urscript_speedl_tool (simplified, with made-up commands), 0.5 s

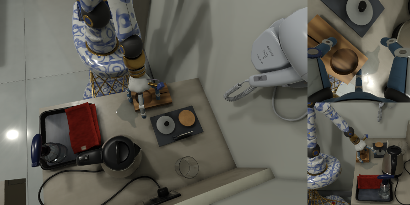R 51 625 246, 25 87 -43, -86 -1 -51, 118, tips 0 -66 146, 57 33 146, -60 35 146. Base. Camera 673, 13 92 37, 99 -14 0

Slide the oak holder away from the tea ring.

speedl(in_tool([0.023, -0.094, 0.014, 0.01, 0.00, 0.00]), a=5)
rq_move(50)
set_thumb([0.000, 0.000, 0.000])
set_index([0.000, 0.000, 0.000])
set_middle([0.005, -0.004, 0.001])
set_base([0.000, 0.000, 0.000])
